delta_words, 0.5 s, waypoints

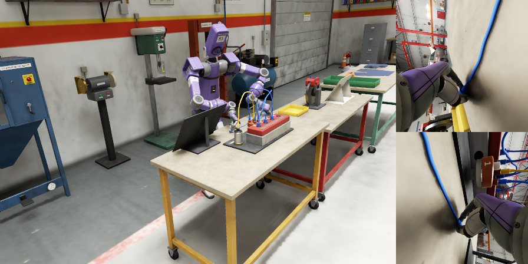R 211 775 2029, -50 68 -54, 74 0 -68, 1, tips 15 35 124, 19 58 125, 6 44 67, -10 38 58. L 585 776 2422, 48 70 53, -74 0 68, 6, tips 15 -33 124, 15 -62 125, 7 -45 63, -10 -38 59. Base. Camera 791, -2 35 93, 100 7 0

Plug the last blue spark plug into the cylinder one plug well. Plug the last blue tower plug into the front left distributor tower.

R right 9 up 90 away 4 tipaway 6 cw 5 tipright 11 close 1t503518493i501480492m500500500r500500500 L left 10 up 77 near 34 tipnear 6 cw 1 tipleft 8 close 6t502480492i503520492m500500500r500500500 B500500500
